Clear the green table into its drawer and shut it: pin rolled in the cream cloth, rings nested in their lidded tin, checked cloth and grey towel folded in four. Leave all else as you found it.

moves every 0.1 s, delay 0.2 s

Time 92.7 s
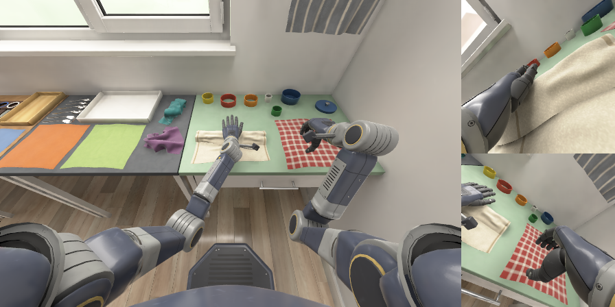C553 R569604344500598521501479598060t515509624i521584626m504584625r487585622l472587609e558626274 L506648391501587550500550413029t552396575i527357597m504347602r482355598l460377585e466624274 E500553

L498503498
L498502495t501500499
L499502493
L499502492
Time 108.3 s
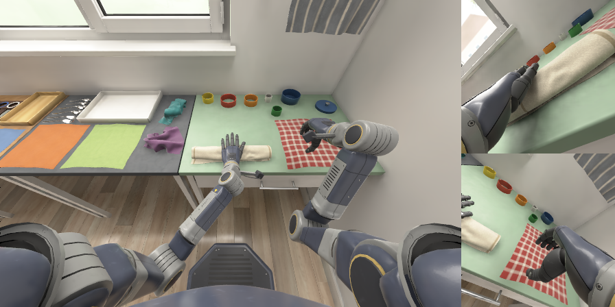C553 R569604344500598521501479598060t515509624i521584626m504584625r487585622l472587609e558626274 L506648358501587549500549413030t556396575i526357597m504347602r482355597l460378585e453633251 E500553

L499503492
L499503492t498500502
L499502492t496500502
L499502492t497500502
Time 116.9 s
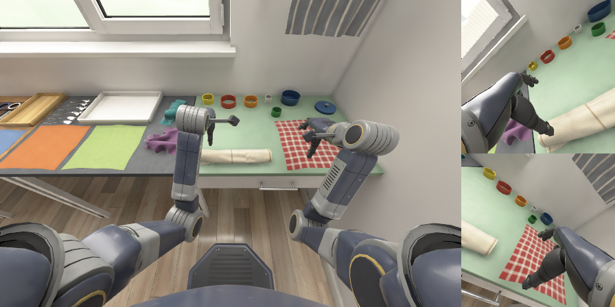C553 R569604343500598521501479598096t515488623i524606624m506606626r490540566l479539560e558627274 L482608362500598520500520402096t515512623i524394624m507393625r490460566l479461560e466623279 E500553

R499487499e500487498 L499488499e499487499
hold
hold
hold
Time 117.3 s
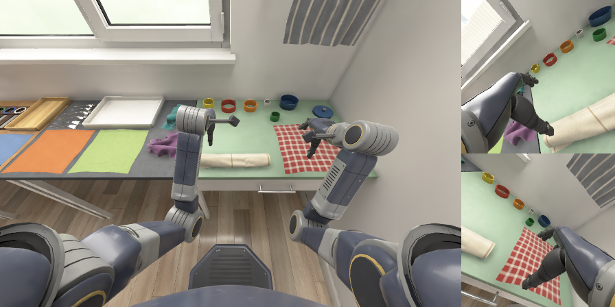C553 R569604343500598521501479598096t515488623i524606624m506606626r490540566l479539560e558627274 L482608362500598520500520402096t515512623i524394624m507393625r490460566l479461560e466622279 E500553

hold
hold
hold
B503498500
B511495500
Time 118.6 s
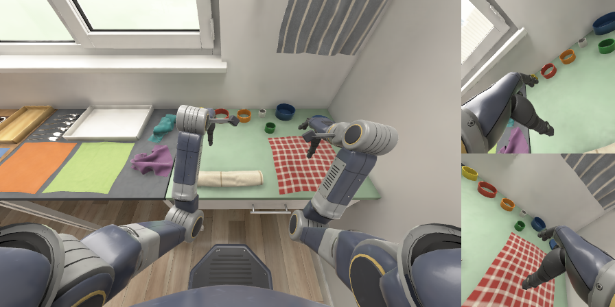C553 R569604344500598521501479598096t515488623i524606624m506606626r490540566l479539560e558626274 L482608362500598520500520402096t515512623i524394624m507393625r490460566l479461560e466622279 E500553

B550477500
B544479500
B536483500
B528487501
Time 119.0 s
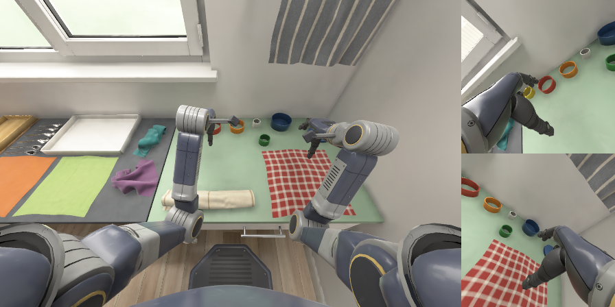C553 R569604343500598521501479598096t515488623i524606624m506606626r490540566l479539560e558626273 L482608361500598520500520402096t515512623i524394624m507393625r490460566l479461560e465622278 E500553

B518491500
B508496500
hold
hold
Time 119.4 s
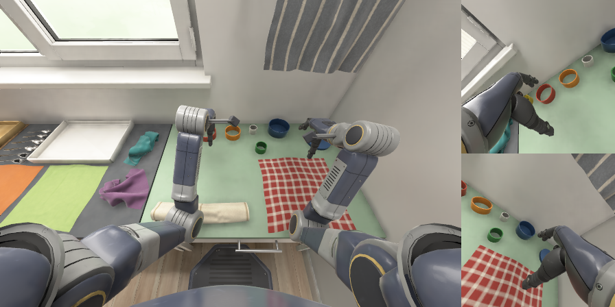C553 R569604343500598521501479598096t515488623i524606624m506606626r490540566l479539560e558626273 L481608361500598520500520402096t515512623i524394624m507393625r490460566l479461560e465622277 E500553

hold
hold
hold
R500500500
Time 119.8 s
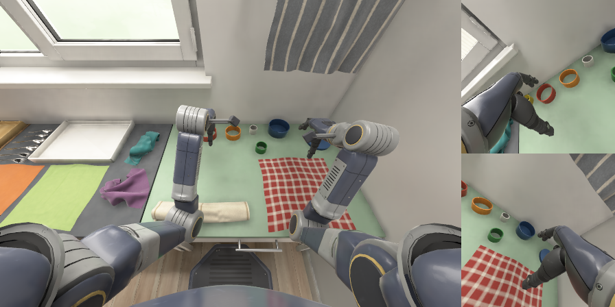C553 R569604343500598521501479598096t515488623i524606624m506606626r490540566l479539560e558626274 L482608362500598520500520402096t515512623i524394624m507393625r490460566l479461560e466622279 E500553

hold
hold
hold
hold
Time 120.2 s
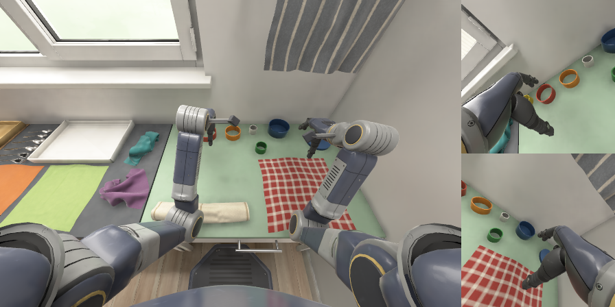C553 R569604343500598521501479598096t515488623i524606624m506606626r490540566l479539560e558626274 L482608362500598520500520402096t515512623i524394624m507393625r490460566l479461560e466622279 E500553

hold
R499505509499500500500t500504501i500499500
R498510519498500500500t500512503i500497501m500497500r500500499l500500499
R497512522498500500500t500507501r499500500
R498511522498500500500t500506500i500492501m500492500r500500501
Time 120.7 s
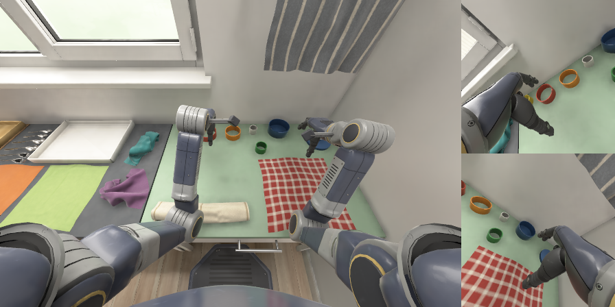C553 R569606348500598519501481598096t515492624i523605625m506605626r490540566l479539560e558626275 L482608362500598520500520402096t515512623i524394624m507393625r490460566l479461560e466622279 E500553

R498511522498500500500i500494501m500491500r500500501
R498511522498500500500t500504500i500492500
R497511522t500505500i500497500m500496500
R497511522499500500500t500506500i500494500m500492500
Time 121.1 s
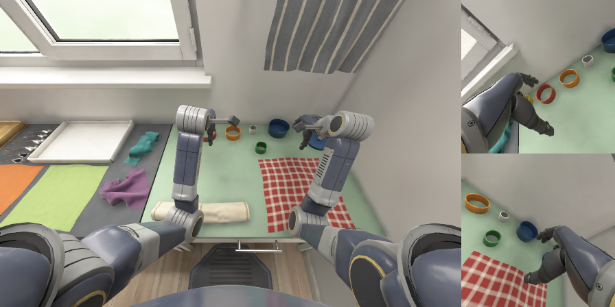C553 R569611356500599516501484599084t515498624i523597626m506597625r490540566l478539559e558625277 L482608362500598520500520402096t515512623i524394624m507393625r490460566l479461560e466622279 E500553

R498512522498500500500t500505500i500491500m500495500
R498511522498500499500t500505500i500490500m501493500
R498511522498500499500t500505500i500491500m501495500
R498511522498500500500t500508500m500492500
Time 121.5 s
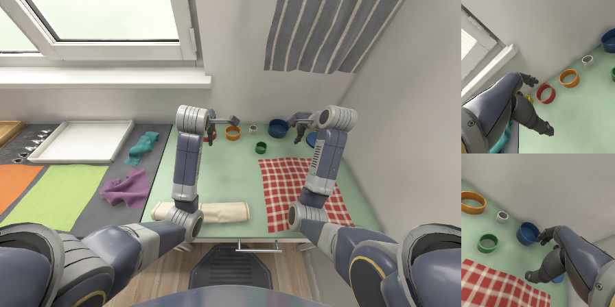C553 R568617368500599512500488599067t515505624i523586626m506589626r490540566l478539559e558622282 L482608362500598520500520402096t515512623i524394624m507393625r490460566l479461560e466622279 E500553

R498512521498500500500t500504500i500496500m500495500
R498511520499500500500t500507500i500496500m500492500
R498510518499500500500t500504500i500495500
R498510517498501500500t500504500i500495500m500495500
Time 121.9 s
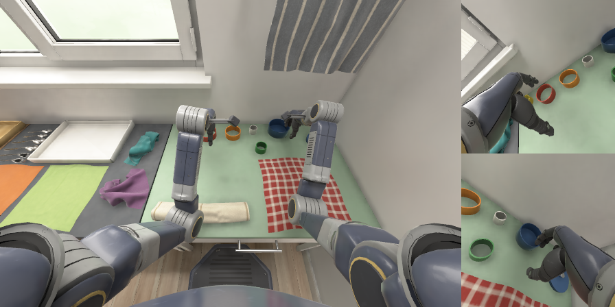C553 R567622376500600508500492600055t515511624i523581626m506582626r490540566l478539559e558620285 L482608362500598520500520402096t515512623i524394624m507393625r490460566l479461560e466622278 E500553

R498510515t500504500i500495500m500495500
R499509513499500500500t500504500i500496500
R500509510499500500500t500504500
R500508509499500500500t500504500i500498500m500498500
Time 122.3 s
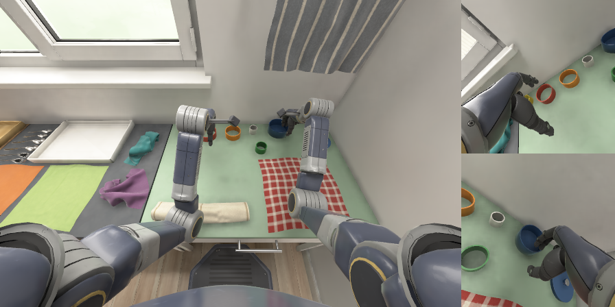C553 R567627384500600505501495600042t515517624i523574626m506574626r490540566l478539559e558616290 L482608362500598520500520402096t515512623i524394624m507393625r490460566l479461560e466622278 E500553

R499508509499500500500t500507499i500495499m500496499r500500499
R499508508498500500500t501513498i500491498m500492498r500500497l501501498
R499509508t500502500i500498500m500498500r500501500l501500500
R499509508499500499500t500497501r500500501l500500501
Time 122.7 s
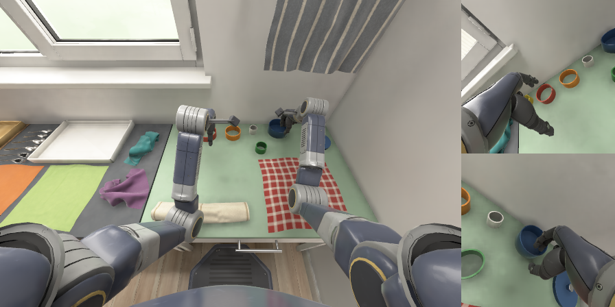C553 R567631388500600503501497600032t515523624i523570625m506571625r490540566l478539559e558615292 L482608362500598520500520402096t515512623i524394624m507393625r490460566l479461560e466622278 E500553

R499508508499500499500t499495501i500504501m500503501
R499507507499500500500
R499504504
R500500501500500500500
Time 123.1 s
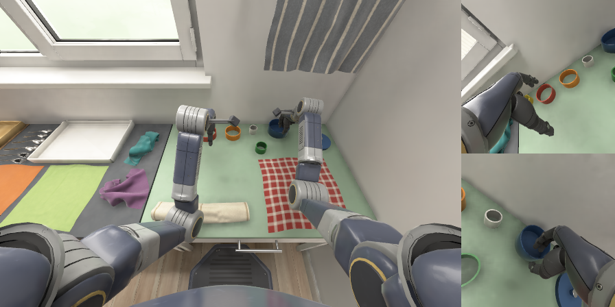C553 R567635392500600500501500600031t515523624i523570626m506570625r490540566l478539559e558613294 L482608362500598520500520402096t515512623i524394624m507393625r490460566l479461560e466622278 E500553

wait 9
R500499499
hold
hold
hold
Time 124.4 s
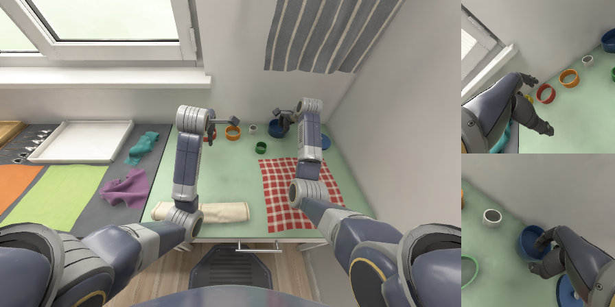C553 R567636393500600500501500600032t515523624i523570626m506570625r490540566l478539560e558612295 L482608362500598520500520402096t515512623i524394624m507393625r490460566l479461560e466622278 E500553

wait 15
R500501499 L494506513498500500500
R500504499 L489513527496500500500
R500506499 L487516532496500500500
R499505499 L487515532496500500500
R500504499 L487515531496500500500
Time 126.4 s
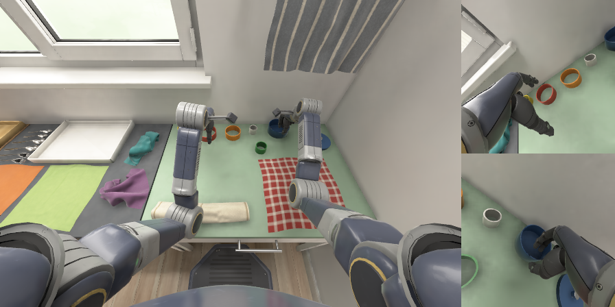C553 R567637393500600500501500600032t515523624i523570626m506570625r490540566l478539560e558612295 L479612369500599516500516401096t515512623i524394624m507393625r490460566l479461560e465620283 E500553

R500504498 L487515530496500500500
R500505498 L488515529496500500500
R500505499 L490515527496500500500
R500505499 L492515523497500499500
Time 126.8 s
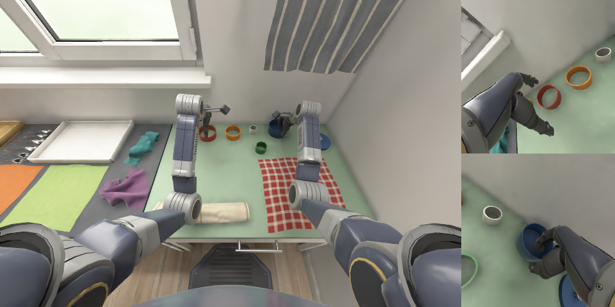C553 R567640393500600500501500600032t515523624i523570626m507570625r490540566l478539560e558613294 L474619383500600508499508400096t515512623i524394624m507393625r490460566l479461560e464614291 E500553

R500505499 L493515519
R500505498 L495515514499500500500
R500505498 L497515511
R500504499 L498515510499500500500
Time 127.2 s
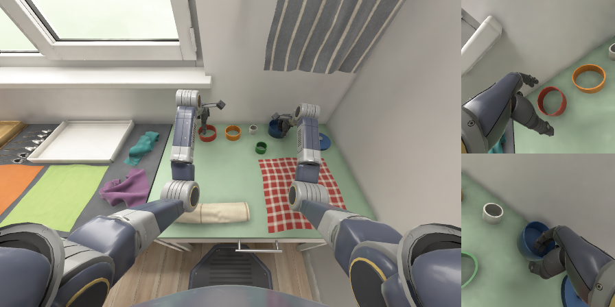C553 R567642393500600500501500600032t515523624i523570626m506570625r490540566l478539560e558614293 L471626392500600504499504400096t515512623i524394624m507393625r490460566l479461560e463610295 E500553

R500504499 L498515509498500500500
R500505499 L498515509
R500505499 L498514508499500500500
L498508504
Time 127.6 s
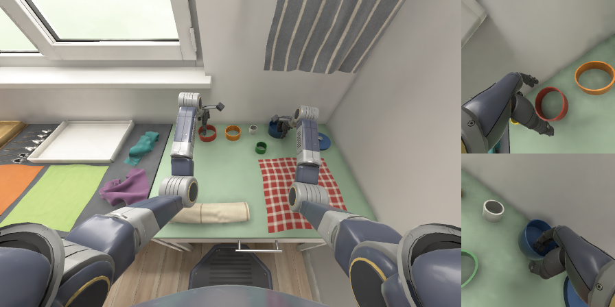C553 R567644392500600500501500600032t515523624i523570626m506570625r490540566l478539560e558614292 L470632396500600501499501400096t515512623i524394624m507393625r490460566l479461560e462609297 E500553

L499502501
hold
hold
hold
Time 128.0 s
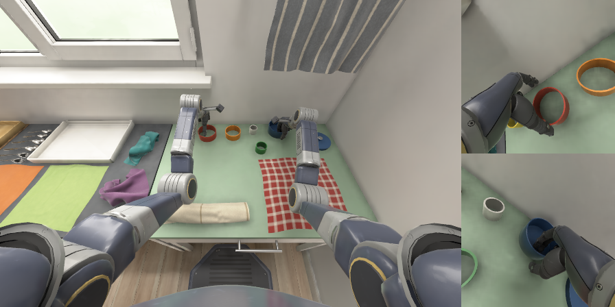C553 R567646392500600500501500600032t515523624i523570626m507570625r490540566l478539560e558614292 L470636399500600500499500400096t515512623i524394624m507393625r490460566l479461560e461607299 E500553

hold
Rt500501500i500498500m500499500
Rt500505500i500494500m500495500
hold
Rt500505500i500494500m500495500
Rt500504500i500494500m500495500
Rt500504500i500494500m500495500
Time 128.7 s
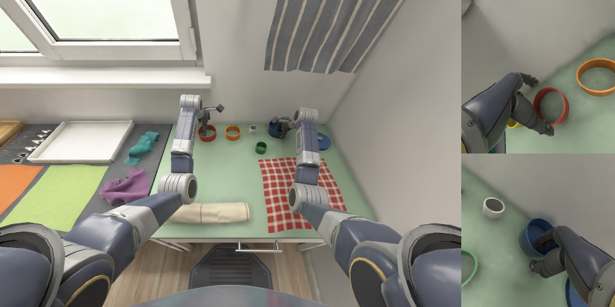C553 R567646392500600500501500600024t515527624i523566626m506566625r490540566l478539560e558614292 L470636399500600500499500400096t515512623i524394624m507393625r490460566l479461560e462607298 E500553

Rt500504500i500494500m500495500
Rt500504500i500494500m500495500
Rt500504500i500494500m500495500
Rt500504500i500493499m500495500
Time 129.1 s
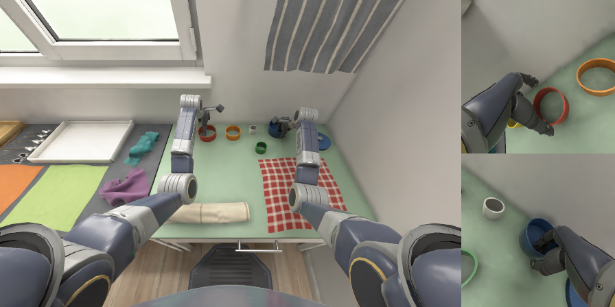C553 R567646392500600500501500600012t515532624i523558626m506560625r490540566l478539560e558614292 L470636399500600500499500400096t515512623i524394624m507393625r490460566l479461560e462607298 E500553

Rt500504500i500499499m500494500
Rt500505500m500494500
Rt500501500i500499500m500499500
Rt501513495i498492498m499495496r500500498l501500499
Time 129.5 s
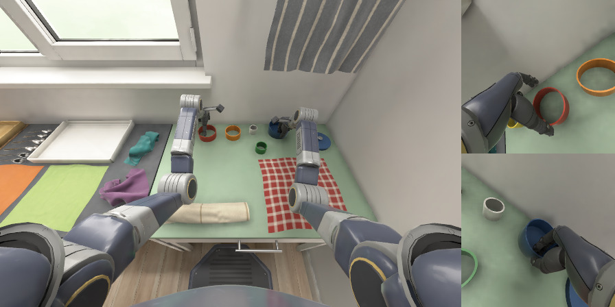C553 R567646392500600500501500600002t515536625i524553625m507553626r490540566l478539560e558614292 L470636399500600500499500400096t515512623i524394624m507393625r490460566l479461560e461607298 E500553

Rt503525489i497486495m499489493r500500497l501500497
Rt504532484i496483492m498485491
Rt504530484r500500497l501500497
Rt504531484i496483492r500500497l501501497
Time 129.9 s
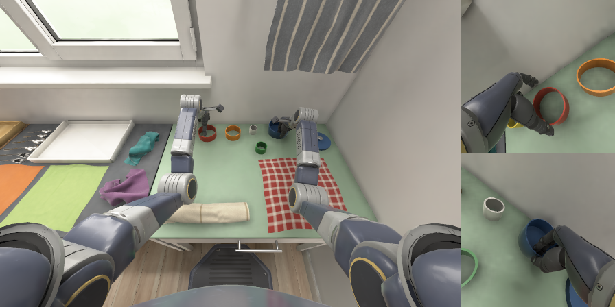C553 R567646392500600500501500600000t515539624i523551625m507552625r490540564l479539558e558614292 L470636399500600500499500400096t515512623i524394624m507393625r490460566l479461560e461607298 E500553

Rt504530485m496485492
Rr500500497l500500498
Rl500500498
Rr500501497l500500498
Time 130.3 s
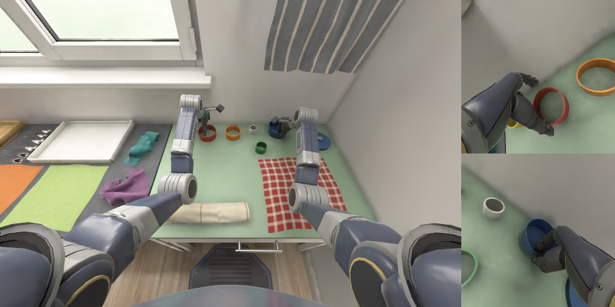C553 R567646392500600500501500600000t516539624i523551625m508551625r490540561l479540554e558614292 L470636399500600500499500400096t515512623i524394624m507393625r490460566l479461560e462607298 E500553

hold
R499497498
R499495498r500501499l500501499
R499494497
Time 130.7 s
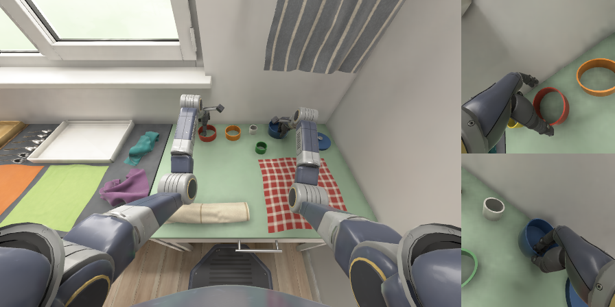C553 R567646392500600500501500600000t516539624i523551625m507551625r490541558l479540552e558614292 L470636399500600500499500400096t515512623i524394624m507393625r490460566l479461560e462607298 E500553

R499493497
R499493497r499501499l500501499
R499493498500500501500
R499494498
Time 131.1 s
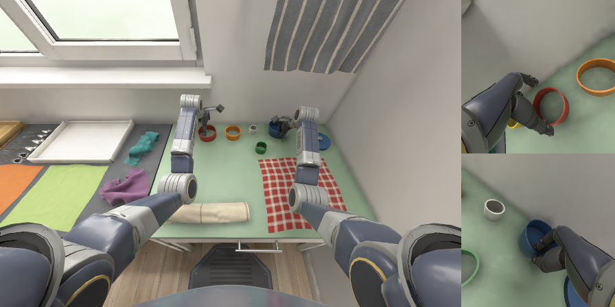C553 R567643392500600500501500600000t516539624i523551625m507551625r490541557l479541551e558614292 L470636399500600500499500400096t515512623i524394624m507393625r490460566l479461560e461607298 E500553

hold
hold
hold
hold
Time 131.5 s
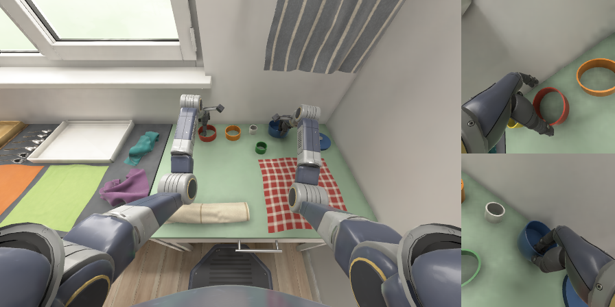C553 R567642391499600500501500600000t516539624i523551625m507551625r490542556l478542551e558614292 L470636399500600500499500400096t515512623i524394624m507393625r490460566l479461560e461607298 E500553

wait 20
R499495497502500500500
R499491496503500499500
R499489495503500499500
R499489495504500500500
R499489495504500500500
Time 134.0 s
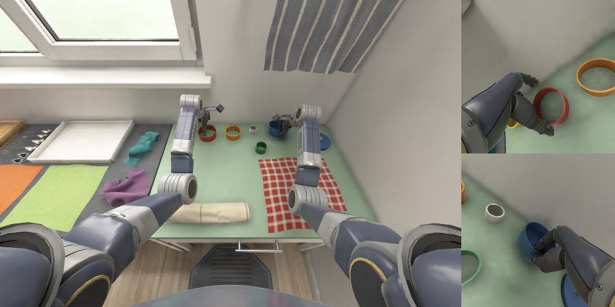C553 R567640391500600503501497600000t516539624i523551625m507552625r490542556l478542551e558615291 L470636399500600500499500400096t515512623i524394624m507393625r490460566l479461560e461607298 E500553

R499489495504500500500
R499489495504500500500
R499489495504500500500t503529485m497484490r500501499
R499490495504500500500
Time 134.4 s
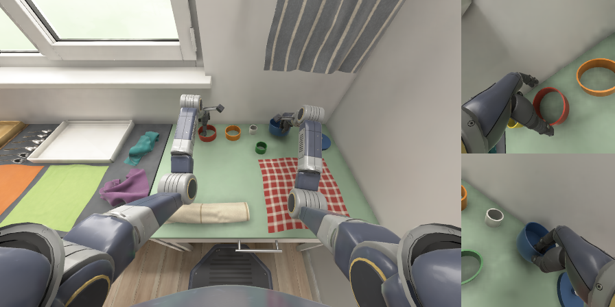C553 R567635389500600509501491600000t516540624i523551625m507552625r490542556l478542551e558618288 L470636399500600500499500400096t515512623i524394624m507393625r490460566l479461560e461607298 E500553

R499490496503500500500
R500493497502500500500
hold
hold
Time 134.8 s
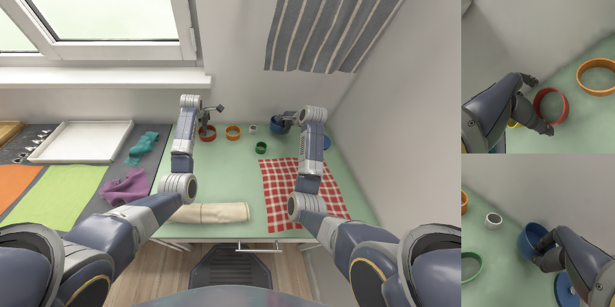C553 R566631388500599514501486599000t516540623i523551625m507552625r490543556l478542551e557619287 L470636399500600500499500400096t515512623i524394624m507393625r490460566l479461560e461607299 E500553

hold
hold
hold
hold
hold
hold
hold
hold
hold
hold
hold
Rt503528486
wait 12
R491496491501497500500
R484493483502495500500
R481492480502494500500
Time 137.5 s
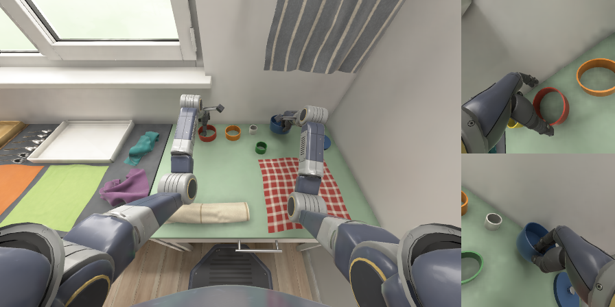C553 R566631387500599514501486599000t516540623i523551626m507552625r490543556l478542551e557620285 L470636399500600500499500400096t515512623i524394624m507393625r490460566l479461560e461607298 E500553

R481493480502494500500
R480494480502494500500
R480494480501494500500
R479495479500494500500
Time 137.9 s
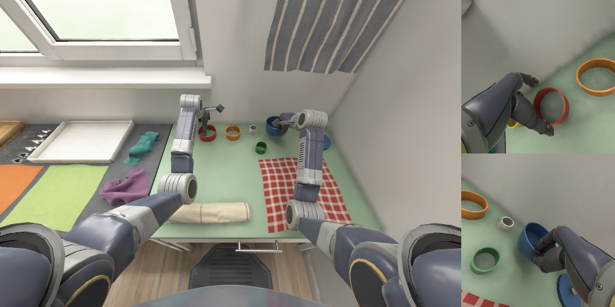C553 R558629379499599517492483598000t516540623i523551626m507552625r490543556l478542551e555624279 L470636399500600500499500400096t515512623i524394624m507393625r490460566l479461560e462607299 E500553

R477497478500494500500
R475499478500494500500
R474500478500494500500t502528487m498483489
R473501478500493500500
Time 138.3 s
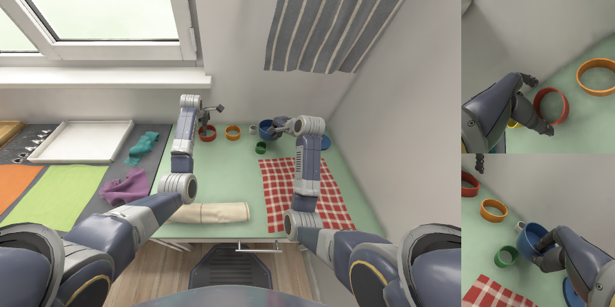C553 R548627371498598517483483597000t516540623i523551626m507552625r490543556l478542551e554627273 L470636399500600500499500400096t515512623i524394624m507393625r490460566l479461560e461607299 E500553

R474501477500493500500
R474500477500494500500m499485490
R474500477500494500500
R473500478500494500500
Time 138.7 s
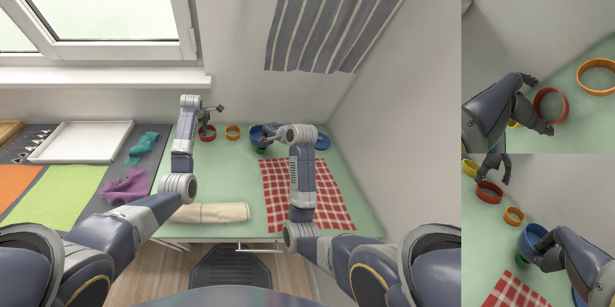C553 R537628361496598517473483595000t515539624i523551625m505551625r490543556l478542551e552629267 L470636399500600500499500400096t515512623i524394624m507393625r490460566l479461560e462607299 E500553

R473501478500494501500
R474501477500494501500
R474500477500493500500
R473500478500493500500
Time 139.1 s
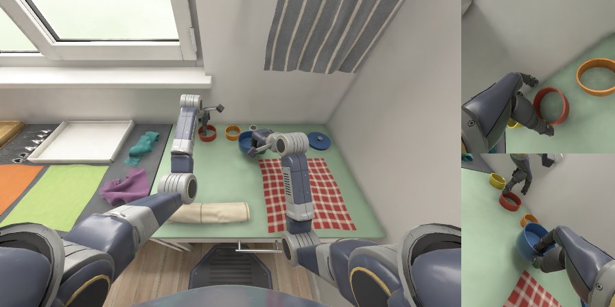C553 R525628352494598517465482592000t515539624i523551625m507552625r490543556l478542551e551631260 L470636399500600500499500400096t515512623i524394624m507393625r490460566l479461560e462607299 E500553

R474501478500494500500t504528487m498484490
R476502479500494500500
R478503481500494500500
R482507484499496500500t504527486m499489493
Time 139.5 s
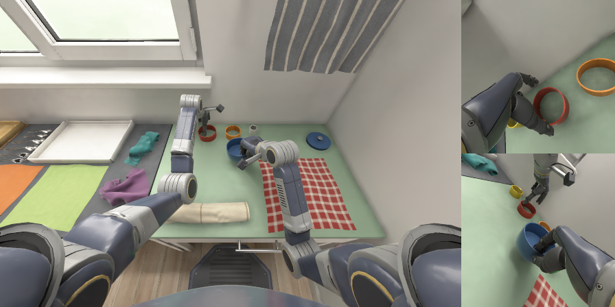C553 R514629343493598516456482588000t515539624i523551625m506551625r490543556l478542551e551632256 L470636399500600500499500400096t515512623i524394624m507393625r490460566l479461560e462607299 E500553

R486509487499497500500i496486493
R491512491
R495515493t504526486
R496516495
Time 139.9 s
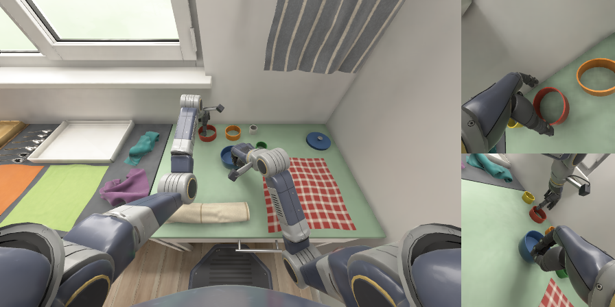C553 R506632337492599515451483586000t515545622i523549625m506547622r490543556l478542551e552633251 L470636399500600500499500400096t515512623i524394624m507393625r490460566l479461560e462607299 E500553

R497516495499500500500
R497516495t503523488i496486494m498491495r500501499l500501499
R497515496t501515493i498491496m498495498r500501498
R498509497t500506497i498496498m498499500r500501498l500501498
